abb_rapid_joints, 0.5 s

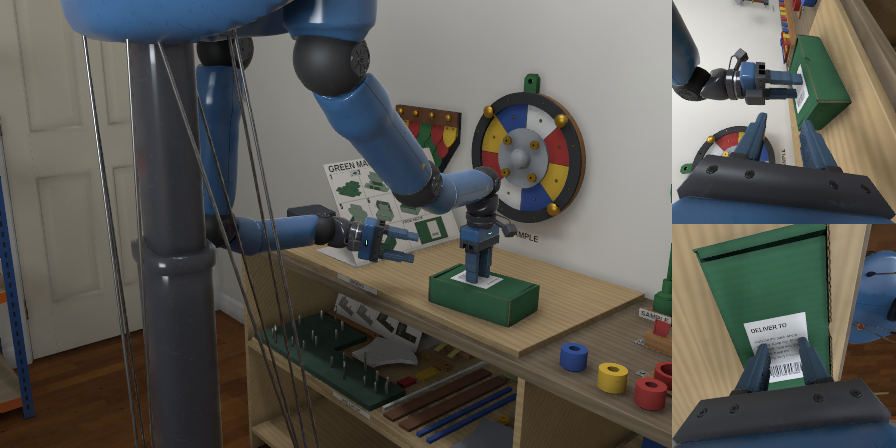R joints -25 42 43 0 -85 -82, 612 30 95, 0 0 -100, -96 -28 0, 41. L joints 15 -14 97 83 -52 -8, 502 146 148, 78 -61 -17, -6 20 -98, 47. Torso joints 739. Base. Camera -451 -1155 685, 48 83 -29, 87 -50 0
T_ROB_R: MoveAbsJ [-24.7,42.4,43.0,0.0,-85.1,-81.7], vmax, fine, tool0;
T_ROB_R: g_MoveTo 40.8;
T_ROB_L: MoveAbsJ [14.6,-14.2,97.1,82.9,-52.0,-8.5], vmax, fine, tool0;
T_ROB_L: g_MoveTo 47.4;
Set_torso [739.1];
Set_base [0.0,0.0,0.0];

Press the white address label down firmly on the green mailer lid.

T_ROB_R: MoveAbsJ [-24.9,41.4,48.1,0.0,-89.0,-81.5], vmax, fine, tool0;
T_ROB_R: g_MoveTo 41.6;
T_ROB_L: MoveAbsJ [14.6,-14.2,97.0,83.2,-52.0,-8.7], vmax, fine, tool0;
T_ROB_L: g_MoveTo 47.3;
Set_base [0.2,0.0,0.0];
